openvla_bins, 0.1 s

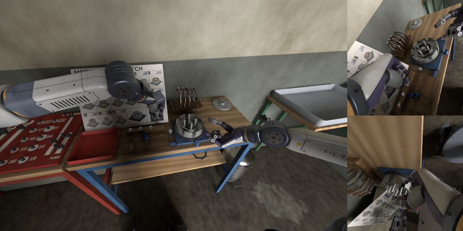R 155 50 533, -82 -42 39, -10 78 62, 37, tips 15 10 124, 15 81 126, 6 43 74, -10 40 66, -22 39 59. L -64 4 495, 0 75 66, -53 56 -64, 2, tips 15 -34 125, 16 -59 125, 7 -44 75, -10 -40 66, -21 -39 60. Base. Camera 1305, 0 -76 -65

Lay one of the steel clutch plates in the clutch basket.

122 119 132 128 137 110 65 128 131 128 128 123 128 128 128 128 128 128 128 128 128 128 128 128 128 128 128 128 6 128 128 128 128 128 128 128 128 128 128 128 128 128 128 128 128 128 128
